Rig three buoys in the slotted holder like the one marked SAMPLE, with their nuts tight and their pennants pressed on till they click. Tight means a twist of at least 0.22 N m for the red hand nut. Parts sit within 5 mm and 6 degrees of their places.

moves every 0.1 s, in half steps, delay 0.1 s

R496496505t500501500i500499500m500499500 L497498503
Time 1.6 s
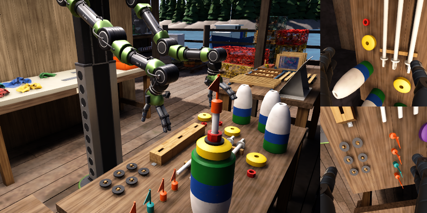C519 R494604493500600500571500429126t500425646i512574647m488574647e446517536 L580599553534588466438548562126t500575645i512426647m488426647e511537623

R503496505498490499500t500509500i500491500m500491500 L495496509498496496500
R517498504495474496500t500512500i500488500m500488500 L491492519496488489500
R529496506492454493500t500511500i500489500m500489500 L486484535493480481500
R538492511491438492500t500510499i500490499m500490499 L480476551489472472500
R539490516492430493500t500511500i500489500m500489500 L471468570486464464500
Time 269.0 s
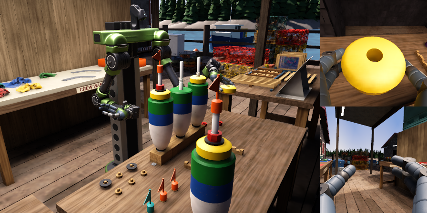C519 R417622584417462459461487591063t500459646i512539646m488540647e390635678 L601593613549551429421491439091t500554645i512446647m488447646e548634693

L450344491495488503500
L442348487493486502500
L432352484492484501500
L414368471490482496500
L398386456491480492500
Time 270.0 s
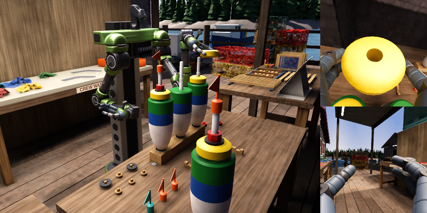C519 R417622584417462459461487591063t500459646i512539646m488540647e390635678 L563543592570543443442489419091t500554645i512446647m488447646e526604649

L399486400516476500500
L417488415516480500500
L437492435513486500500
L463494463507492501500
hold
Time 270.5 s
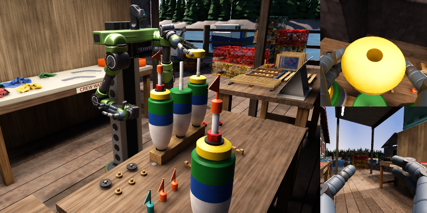C519 R417622584417462459461487591063t500459646i512539646m488540647e390635677 L543540572578549461456499410091t500554645i512446647m488447646e506592640

L497498500
hold
hold
hold
hold
L502498504
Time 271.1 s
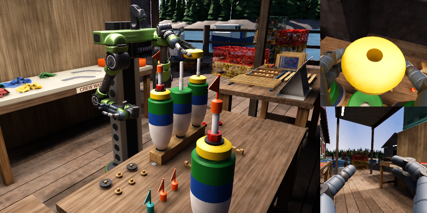C519 R417622584417462459461487591063t500459646i512539646m488540647e390635678 L542540571578550462456500410091t500554645i512446647m488447646e505592640

L503498505
hold
hold
hold
L476500519
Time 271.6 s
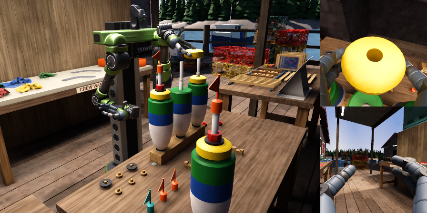C519 R417622584417462459461487591063t500459646i512539646m488540647e390635678 L543540571578550462456500410091t500554645i512446647m488447646e506592640

L450502533502500501500
L430508545
L430512545503498503500
L446522535
L469526524
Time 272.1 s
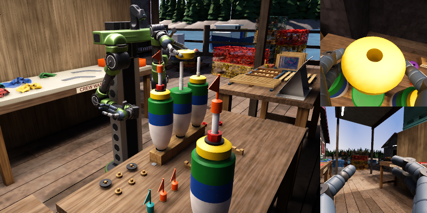C519 R417622584417462459461487591063t500459646i512539646m488540647e390635678 L530542578577551463456500410091t500554645i512446647m488447646e496596642

L487530512
L496528507
L499534504
L499544504
L497564503
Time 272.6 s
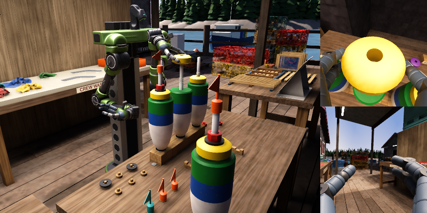C519 R417622584417462459461487591063t500459646i512539646m488540647e390635677 L528551580577551463457501410091t500554645i512446647m488447646e495603645

L499582504
L499600504
L499610504
L499610504
L499598504
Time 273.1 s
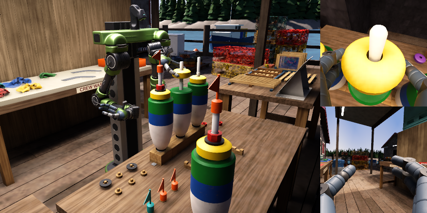C519 R417622584417462459461487591063t500459646i512539646m488540647e390635677 L528573580577551463457500410091t500554645i512446647m488447646e496620656

L499578504
L499558504t500487500i500512500m500512500
L500534503t500496500i500504500m500504500
L499514502t500501500i500499500m500499500
Lt500502500i500498500m500498500
